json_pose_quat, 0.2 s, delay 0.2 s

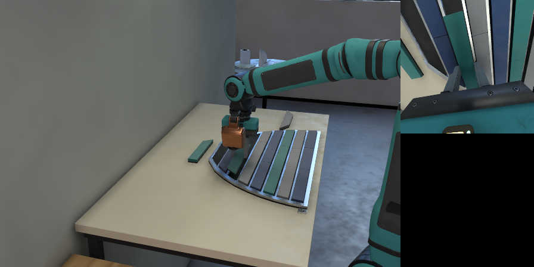R 534 -149 851, 0 0 -100, -99 -14 0, 32. Camera 70 1096 1449, 41 -84 -37, -90 -44 -1
{"arm": {"position": [0.534, -0.149, 0.851], "rotation": [0.003, 0.755, -0.656, -0.001], "gripper": 0.032}}

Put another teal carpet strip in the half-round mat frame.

{"arm": {"position": [0.534, -0.150, 0.841], "gripper": 0.022}}
